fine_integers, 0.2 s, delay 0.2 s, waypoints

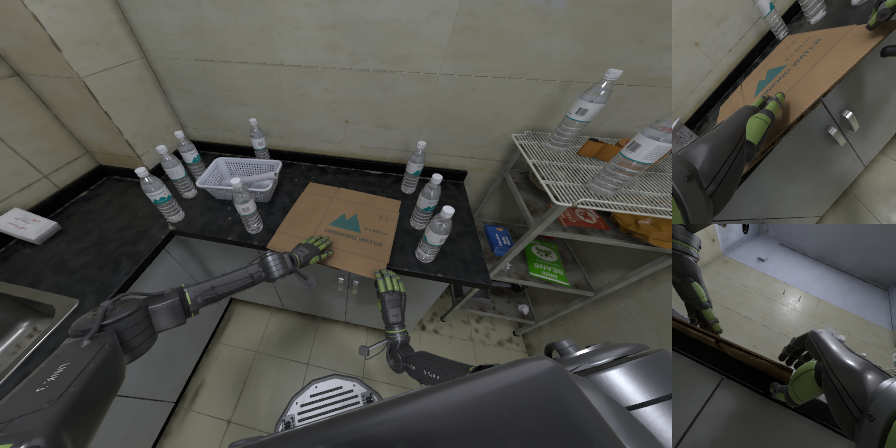R 397 -228 780, 98 -7 -20, 20 -2 98, 36, tips 15 21 124, 21 72 125, 4 73 125, -13 73 122, -27 75 109. L 506 -39 758, 12 -12 -99, -71 69 -17, 30, tips 56 -104 75, 27 -143 97, 4 -154 101, -18 -145 98, -40 -123 86. Base. Head -13 49. Camera 96 -18 1433, 64 -15 -75, -23 -97 0
39742,-22771,77985,13984,12904,10690,3604,1503,2145,12417,2111,7244,12541,422,7253,12516,-1264,7269,12179,-2718,7533,10906,50604,-3896,75758,-11927,28292,-2422,3001,5567,-10372,7479,2689,-14304,9701,391,-15443,10102,-1768,-14452,9762,-3955,-12280,8552,0,0,0,-2336,8474

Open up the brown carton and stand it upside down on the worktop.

40781,-23349,77927,14006,12921,10661,3617,1516,2098,12422,2110,7275,12533,420,7267,12520,-1267,7265,12182,-2711,7520,10906,50589,-3789,75199,-12002,28399,-2107,2781,5564,-10379,7472,2696,-14327,9650,427,-15254,10264,-1788,-14454,9787,-3970,-12276,8574,26,-22,-1,-2402,8482
